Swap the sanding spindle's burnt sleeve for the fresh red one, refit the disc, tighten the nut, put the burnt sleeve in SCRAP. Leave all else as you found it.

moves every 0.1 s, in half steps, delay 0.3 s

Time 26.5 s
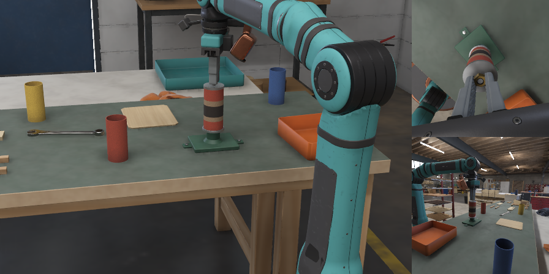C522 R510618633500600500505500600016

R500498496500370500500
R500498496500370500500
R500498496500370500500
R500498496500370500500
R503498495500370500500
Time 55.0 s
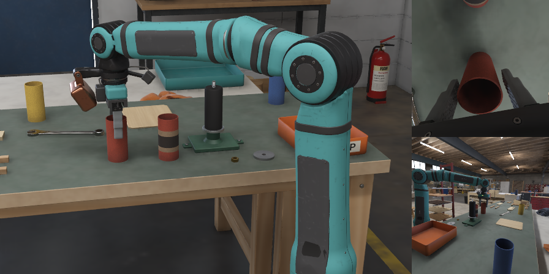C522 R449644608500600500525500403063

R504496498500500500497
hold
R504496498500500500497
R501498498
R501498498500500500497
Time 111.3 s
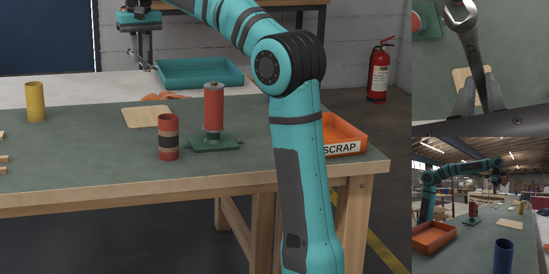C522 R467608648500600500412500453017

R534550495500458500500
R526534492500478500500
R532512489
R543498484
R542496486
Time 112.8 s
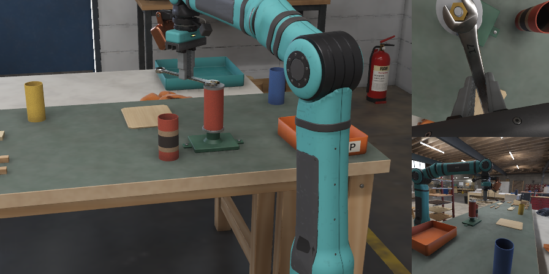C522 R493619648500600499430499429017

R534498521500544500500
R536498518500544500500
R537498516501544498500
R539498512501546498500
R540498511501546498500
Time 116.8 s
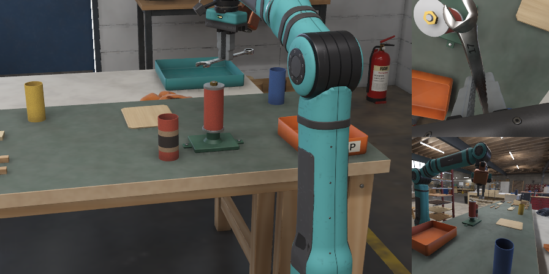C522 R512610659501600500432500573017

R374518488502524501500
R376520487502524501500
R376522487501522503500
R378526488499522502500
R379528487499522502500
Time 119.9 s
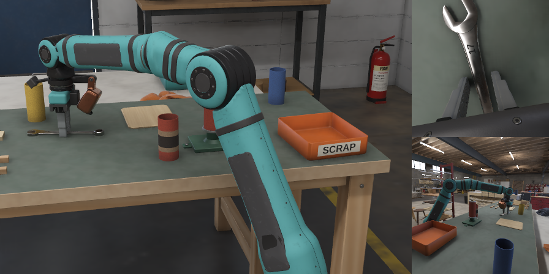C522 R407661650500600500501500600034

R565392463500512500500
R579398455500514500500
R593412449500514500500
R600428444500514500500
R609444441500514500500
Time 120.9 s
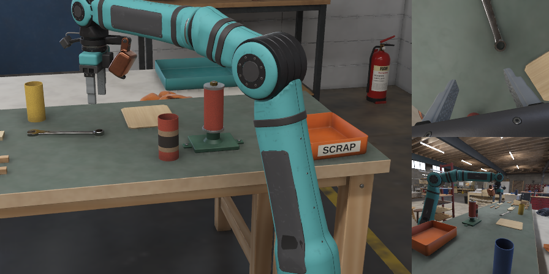C522 R441629632499600500519500598070

R622500436498514499500
R622500436500514500500
R609502441501512498500
R593502449500510500500
R563502466
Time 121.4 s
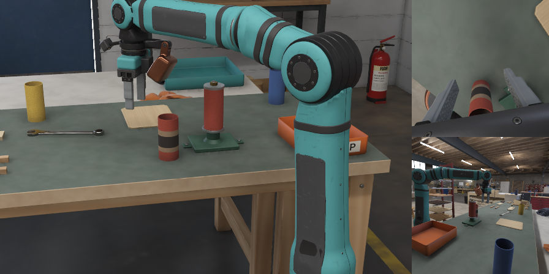C522 R468630618500600500530500595070

R535498482498504499500
hold
hold
hold
hold
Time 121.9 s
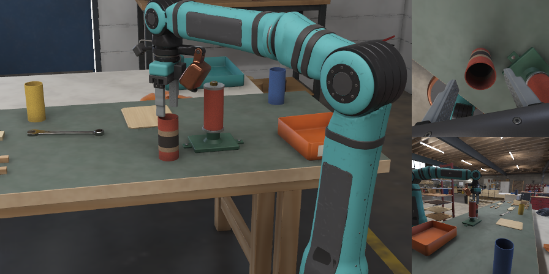C522 R481630611500600500534500594070

R499516497502500501497
R498534499502500501496
R499548497
R501550498
R501548498
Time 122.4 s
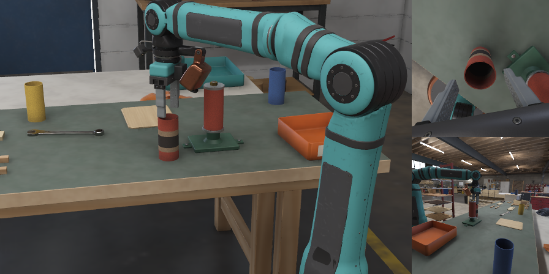C522 R481633611500600500535500594070

R503542499
R501526498500500500497
hold
R501500498
hold
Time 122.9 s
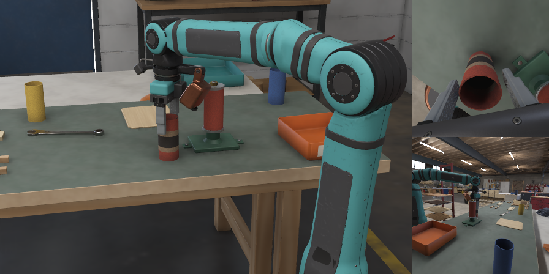C522 R481644611500600500535500594063

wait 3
R502498497500500500497
hold
R502498497500500500497
hold
R501498498500500500497
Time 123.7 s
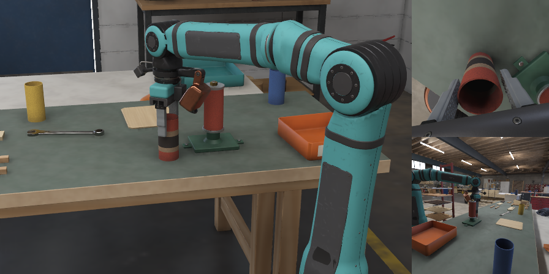C522 R481644611500600500534500594057

hold
R501498498500500500497
hold
hold
R503496499500500500497
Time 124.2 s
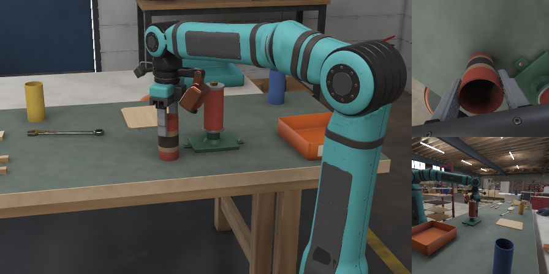C522 R481644611500600500534500594051

hold
R501496498500500500496
R504484498500500500509
R507456497
R520426498
R538404500
R560398502
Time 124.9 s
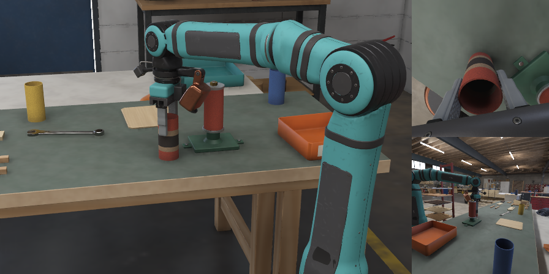C522 R481643611500600500534500594050

R580402504
R594414508
R603426512
R610438516
R616450518
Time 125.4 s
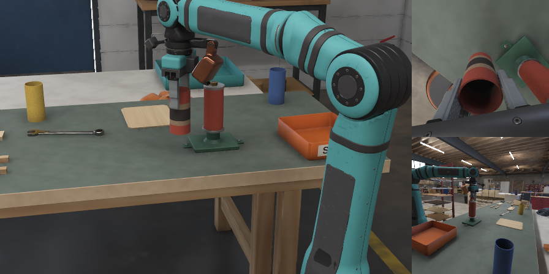C522 R494621612500600499534501594050

R619460520
R623468522
R624474524
R624480527
R625486530
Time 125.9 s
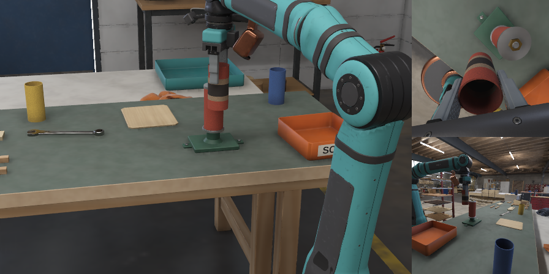C522 R517610616499600499534501594050

R625492530
R624496532
R624502534
R623508536
R623516536
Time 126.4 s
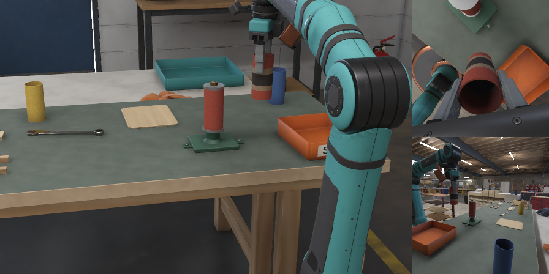C522 R548606623499600499534501594050

R616530536
R607548536
R586574532
R560598525
R533614515
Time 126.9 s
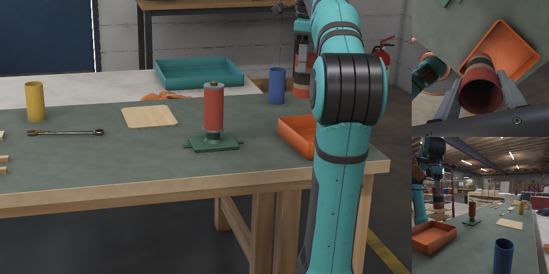C522 R572610631499600499534501594050

R515622507
R504610500
R501586498
R498554499
R498526499
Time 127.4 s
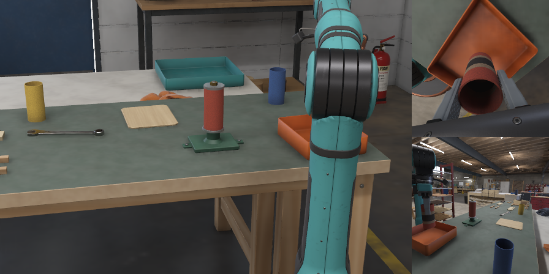C522 R582633636500600499534501594050

hold
R501500498
hold
hold
R499498497500500500525
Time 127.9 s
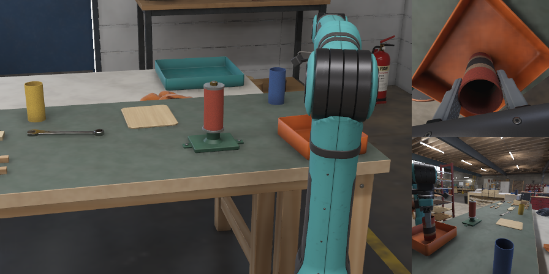C522 R582643636500600500534500594050

hold
hold
hold
R500486500
R500466500
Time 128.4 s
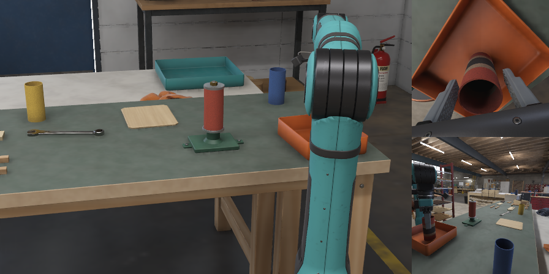C522 R582643635500600499534501594075

R500442500
R499420497
R499406497
R499400497
R499410497
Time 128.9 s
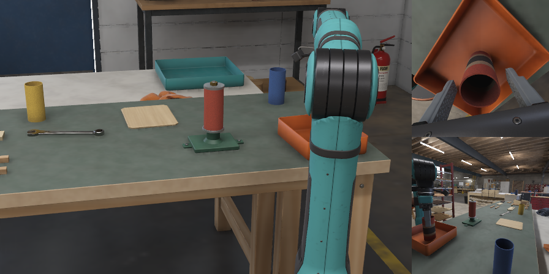C522 R582635636500600499534500594075

R499426497
R499452497
R499474497
hold
hold
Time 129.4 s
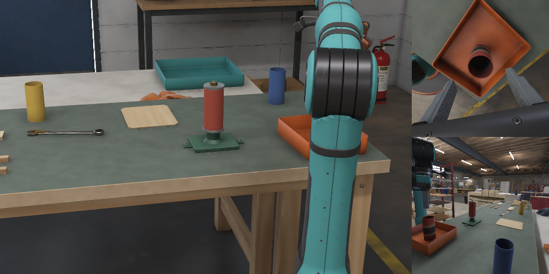C522 R582617636500600500534500594075

hold
hold
hold
R498498499
hold
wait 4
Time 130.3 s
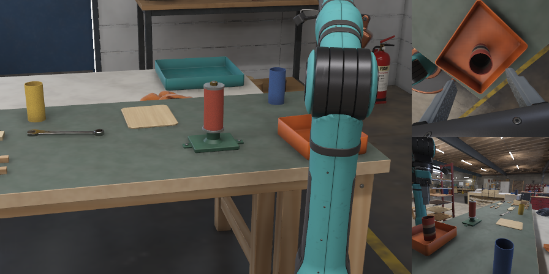C522 R582616636500600499534501594075

hold
hold
hold
hold
hold
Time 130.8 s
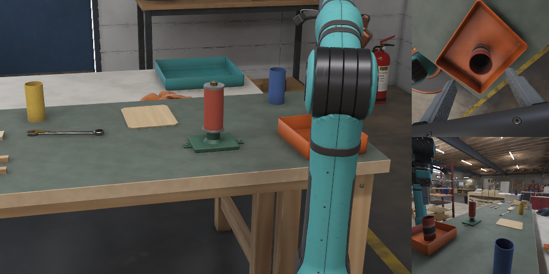C522 R582615636500600499534501594075

hold
hold
hold
hold
hold
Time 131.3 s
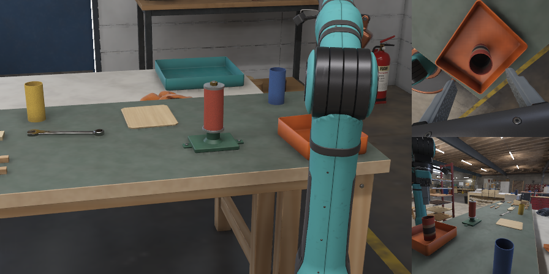C522 R582616636500600499534501594075

done
